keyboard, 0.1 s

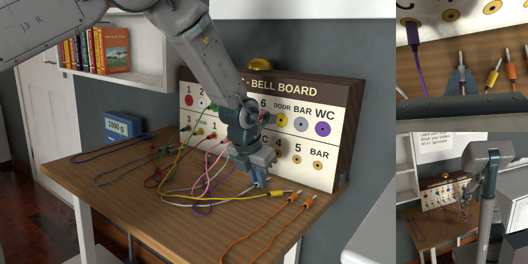R 160 378 730, 31 90 30, 68 0 -73, 12. Camera 394, 0 32 95, 100 -1 0

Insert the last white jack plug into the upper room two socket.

> a1 r8 s3 x12
